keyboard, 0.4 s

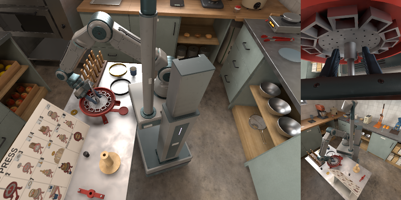R -314 729 558, 63 74 -23, 34 0 94, 40. Base. Camera 840, 1 80 61, 100 -1 0

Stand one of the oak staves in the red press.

> a16 r20 w5 x12
